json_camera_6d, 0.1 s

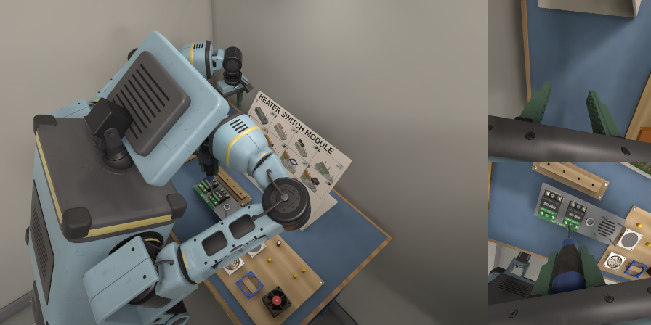R -103 20 970, -5 66 75, 96 23 -14, 29. L -47 -230 1300, -3 64 76, -85 38 -36, 51. Base. Camera 973, 4 -64 -76
{"right": {"position": [-0.103, 0.020, 0.970], "rotation": [0.264, -0.712, 0.650, 0.963, 0.228, -0.142], "gripper": 0.029}, "left": {"position": [-0.047, -0.230, 1.300], "rotation": [0.522, 0.662, -0.538, -0.852, 0.383, -0.357], "gripper": 0.051}, "base": [0.000, 0.000, 0.000]}

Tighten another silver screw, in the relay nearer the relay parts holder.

{"right": {"position": [-0.109, 0.008, 0.971], "rotation": [-0.191, -0.735, 0.651, 0.981, -0.122, 0.150], "gripper": 0.000}, "left": {"position": [-0.047, -0.230, 1.301], "rotation": [0.522, 0.662, -0.538, -0.852, 0.383, -0.357], "gripper": 0.051}, "base": [0.000, 0.000, 0.000]}
